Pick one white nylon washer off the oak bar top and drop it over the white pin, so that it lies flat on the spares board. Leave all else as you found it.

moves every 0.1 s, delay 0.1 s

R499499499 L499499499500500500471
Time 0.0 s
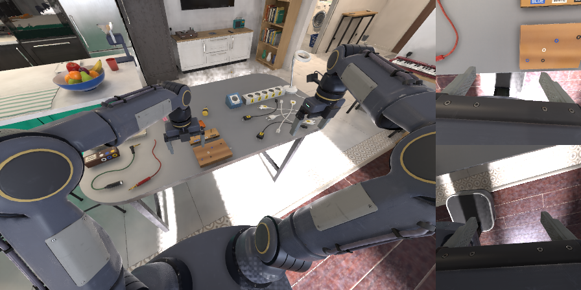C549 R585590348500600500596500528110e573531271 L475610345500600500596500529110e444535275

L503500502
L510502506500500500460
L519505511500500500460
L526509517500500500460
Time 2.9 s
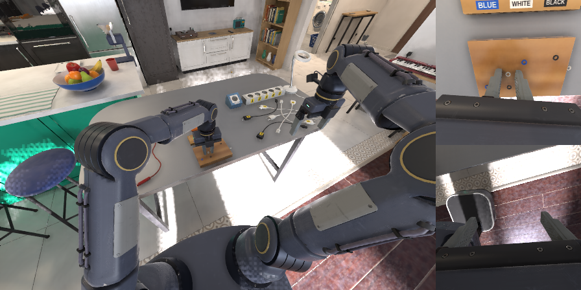C549 R585590348500600500596500528110e573531271 L493633358500600501596500529022e458548293

hold
L499501499500500500495
hold
L500501499500500500497
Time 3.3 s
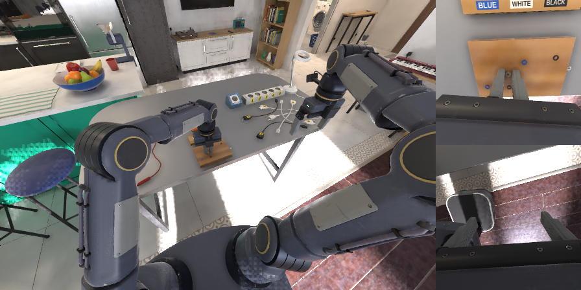C549 R585590348500600500596500528110e573531271 L493633358500600500596500529012e458548293

hold
L500501499500500500497
hold
hold
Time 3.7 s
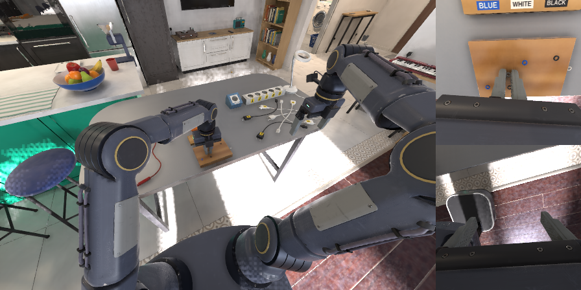C549 R585590349500600500596500528110e573531271 L493633358500600500596500529008e458548293

L500499499
L499491502
L498482508
L494477521502500500500
L490478535503500501500
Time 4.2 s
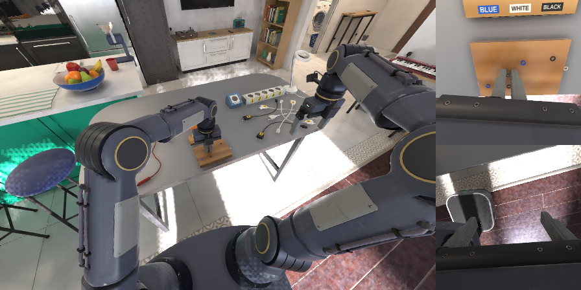C549 R585590348500600500596500528110e573531271 L493631359500600500596500529008e458548293

L487483546504500501500
L487491548504500501500
L488498543504500501500
L489502536504500502500
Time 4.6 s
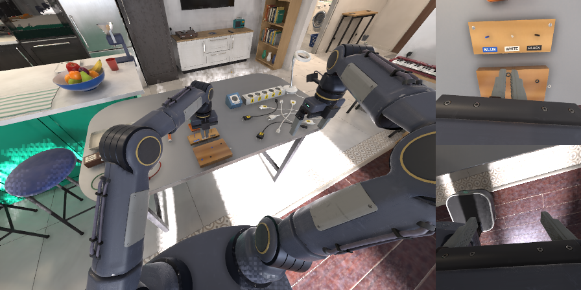C549 R585590348500600500596500528110e573531271 L489623377499600505596500529008e460558301

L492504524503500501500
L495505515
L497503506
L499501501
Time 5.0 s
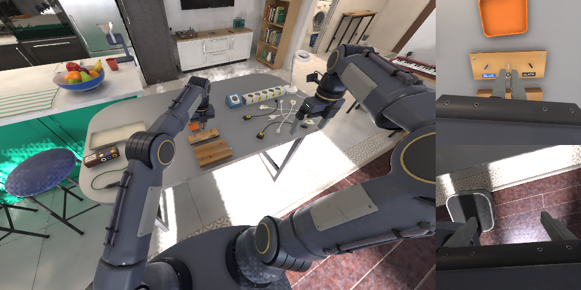C549 R585590348500600500596500528110e573531271 L486624388498600508596500529008e463569309

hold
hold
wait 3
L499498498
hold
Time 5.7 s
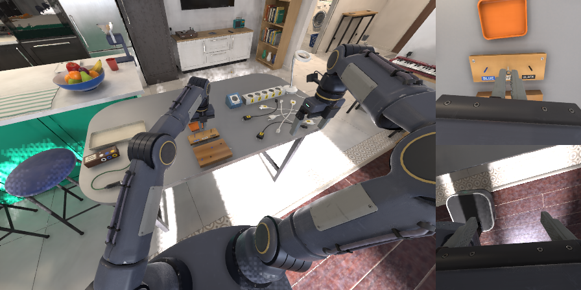C549 R585590348500600500596500528110e573531271 L486625389498600508596500529008e463570309

hold
hold
L500503496
L501506495
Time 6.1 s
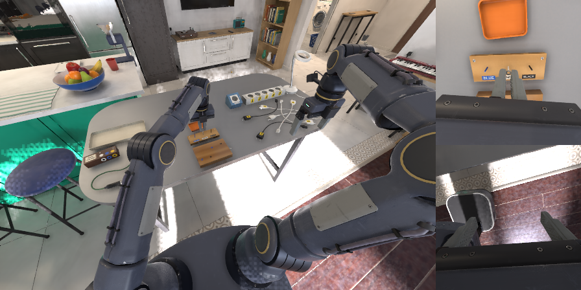C549 R585590348500600500596500528110e573531271 L485624389498600508596500529008e463570309

L501506495
L500505497
hold
hold
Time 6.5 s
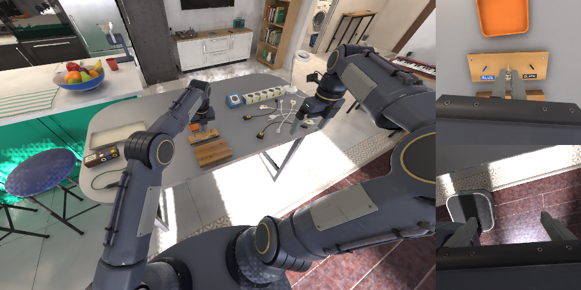C549 R585590348500600500596500528110e573531271 L486627387498600508596500529008e463568308

hold
L499501499
L499503499
L499505499
L499506499
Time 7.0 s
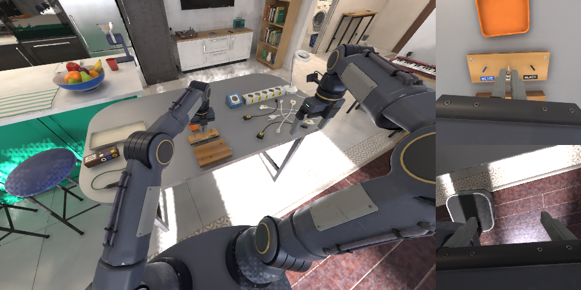C549 R585590348500600500596500528110e573531271 L486628388498600508596500529008e462568308

L499508499
L500509499
L500510499
L499509498
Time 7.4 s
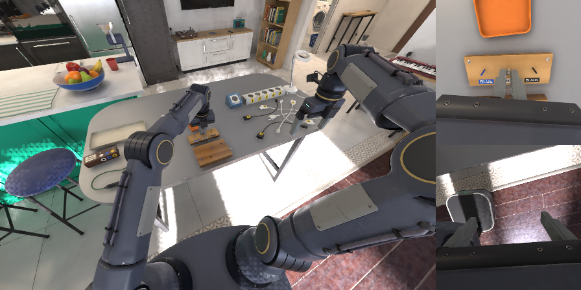C549 R585590348500600500596500528110e573531271 L486632388498600508596500529008e462568308

hold
L499500499
hold
hold
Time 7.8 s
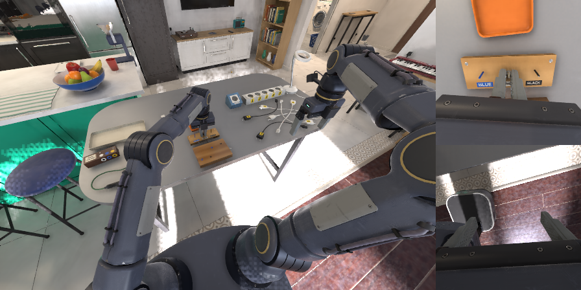C549 R585590348500600500596500528110e573531271 L486634388498600508596500529008e462568308

L500499499500500500518
hold
hold
hold
hold
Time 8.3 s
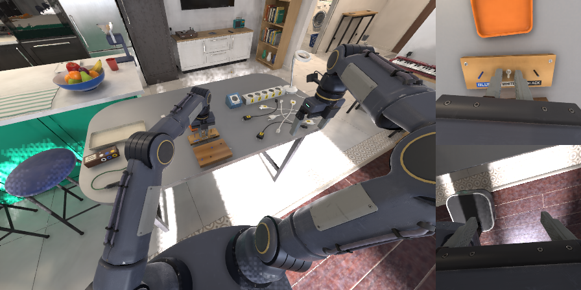C549 R585590348500600500596500528110e573531271 L486634388497600508596500529026e462569309

hold
L499498499
L499492499
L499483498
L500472497
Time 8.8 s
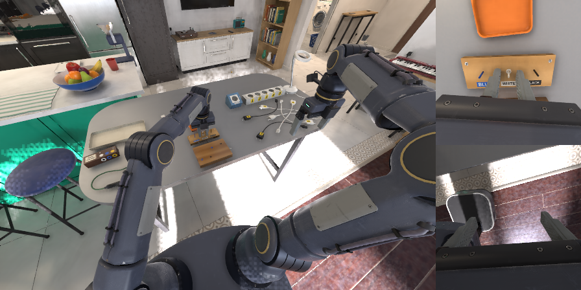C549 R585590348500600500596500528110e573531271 L486634388497600508596500529026e462569309

L499465494
L499463487
L498466481
L497474480
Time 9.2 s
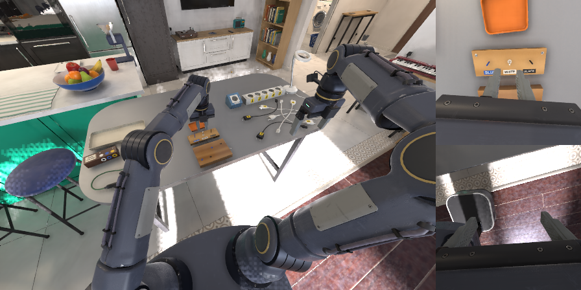C549 R585590348500600500596500528110e573531271 L486622386498600508596500529026e462564306

L497482482
L499491488
hold
hold
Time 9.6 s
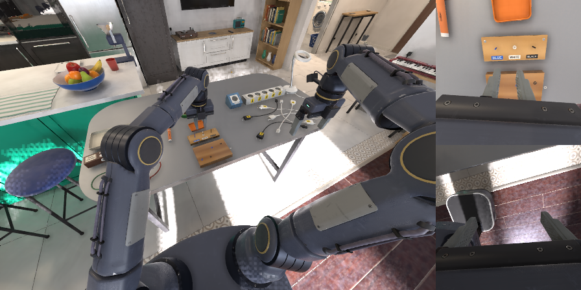C549 R585590348500600500596500528110e573531271 L485612379498600508596500529026e460556300

hold
hold
L499499499
hold
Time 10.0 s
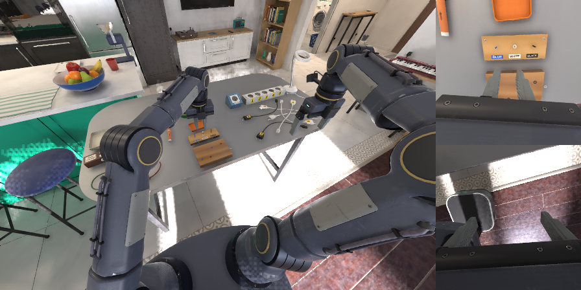C549 R585590348500600500596500528110e573531271 L485612379497600508596500529026e460556300

hold
hold
hold
hold
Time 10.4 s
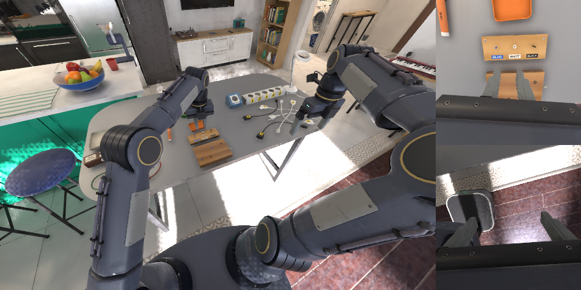C549 R585590348500600500596500528110e573531271 L485612379497600508596500529026e460556300

done
